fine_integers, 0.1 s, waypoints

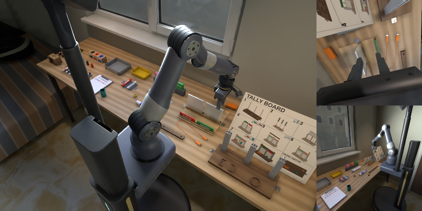R 474 -163 986, -1 0 -100, -100 1 1, 35. Base. Camera -342 -417 1792, 54 45 -71, 61 -79 -4
47380,-16343,98570,22059,-22244,-40,3529,0,0,0

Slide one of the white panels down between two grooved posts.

52162,-11932,95125,22087,-22336,54,3529,54,6,1
